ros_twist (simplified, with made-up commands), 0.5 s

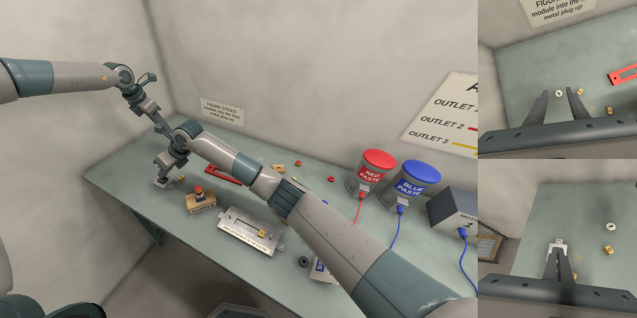R 551 369 908, 4 58 -81, 92 -34 -19, 4. L 736 420 987, 31 -17 -94, -50 -87 0, 46. Base. Head 8 44. Camera 137 15 1436, 71 10 -70, 14 -99 0

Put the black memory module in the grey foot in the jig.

right_twist: {linear: {x: -0.007, y: 0.007, z: -0.005}, angular: {x: -0.17, y: -0.16, z: 0.00}}
right_gripper: {position: 0.000}
left_twist: {linear: {x: 0.000, y: 0.000, z: 0.000}, angular: {x: 0.00, y: 0.00, z: 0.00}}
left_gripper: {position: 0.046}
cmd_vel: {linear: {x: 0.000, y: 0.000}, angular: {z: 0.000}}
head: {pan: 0.00, tilt: 0.00}
